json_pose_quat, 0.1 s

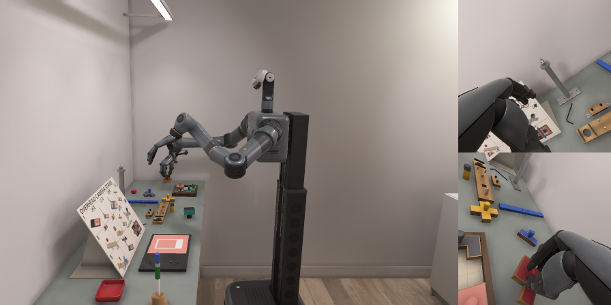R 596 -429 98, 0 0 -100, 78 62 0, 6, tips 17 36 123, 25 59 124, 6 59 124, -14 42 57. L 587 152 335, 0 0 -100, -100 0 0, 96, tips 17 13 122, 29 -106 123, 6 -107 125, -18 -107 121. Base. Camera 488 1769 716, -13 -97 -20, -99 13 3
{"right": {"position": [0.596, -0.429, 0.098], "rotation": [0.001, -0.436, -0.900, -0.001], "gripper": 0.006, "thumb": [0.017, 0.036, 0.123], "index": [0.025, 0.059, 0.124], "middle": [0.006, 0.059, 0.124], "ring": [-0.014, 0.042, 0.057]}, "left": {"position": [0.587, 0.152, 0.335], "rotation": [0.000, 0.707, -0.707, 0.000], "gripper": 0.096, "thumb": [0.017, 0.013, 0.122], "index": [0.029, -0.106, 0.123], "middle": [0.006, -0.107, 0.125], "ring": [-0.018, -0.107, 0.121]}, "base": [0.000, 0.000, 0.000]}

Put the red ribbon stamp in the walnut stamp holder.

{"right": {"position": [0.580, -0.416, 0.103], "rotation": [0.001, -0.360, -0.933, -0.005], "gripper": 0.000, "thumb": [0.019, 0.051, 0.118], "index": [0.024, 0.052, 0.122], "middle": [0.006, 0.053, 0.121], "ring": [-0.013, 0.042, 0.057]}}
